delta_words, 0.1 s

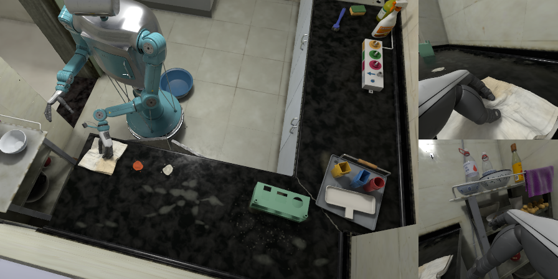R -825 1314 741, 38 47 -80, -82 -23 -53, 96, tips 15 -12 123, 21 106 124, 4 106 125. L -606 1429 556, -37 77 -52, -74 11 67, 28, tips 16 -24 125, 21 -59 126, 4 -74 125. Base. Camera 1449, -1 91 41, 100 1 0

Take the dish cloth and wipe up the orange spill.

R right 0 L down 3 tipaway 0 close 10t499494500i500507499m500505500
